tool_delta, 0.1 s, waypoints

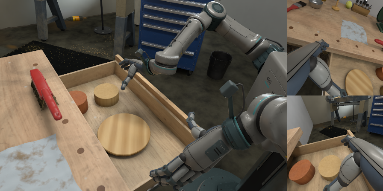R -65 473 657, -72 68 -15, -15 6 99, 93, tips 15 -37 105, 21 130 99, 4 132 103, -13 132 99, -32 124 76. L 89 383 285, -48 61 64, 56 -35 75, 93, tips 15 37 105, 21 -130 99, 4 -132 103, -13 -133 99, -32 -124 77. Camera 621, 5 65 76, 100 -7 0

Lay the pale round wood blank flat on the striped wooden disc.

R488518565500498501500t501500500i500500500m500500500r500500500l500500500 L503501438500500500500t500500499i500500500m500500501r500501500l500500500
